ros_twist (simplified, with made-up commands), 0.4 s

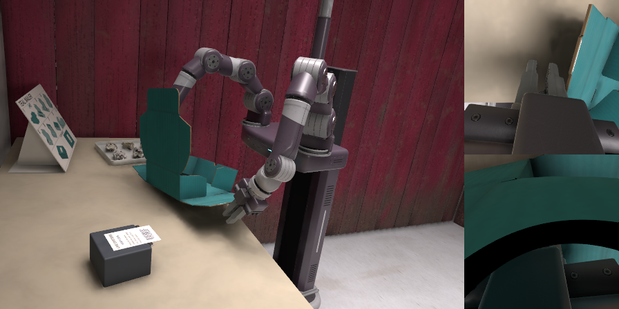R 487 -142 27, -1 17 -99, 6 -98 -17, 7. L 452 300 61, 30 -47 -83, 4 -86 51, 15. Base. Camera 973 1092 551, -51 -80 -30, -86 50 11

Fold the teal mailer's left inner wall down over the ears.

right_twist: {linear: {x: -0.002, y: 0.007, z: -0.003}, angular: {x: -0.28, y: -0.02, z: 0.00}}
right_gripper: {position: 0.000}
left_twist: {linear: {x: 0.009, y: -0.144, z: 0.057}, angular: {x: -0.30, y: -0.02, z: -0.01}}
left_gripper: {position: 0.056}
cmd_vel: {linear: {x: 0.000, y: 0.000}, angular: {z: 0.000}}
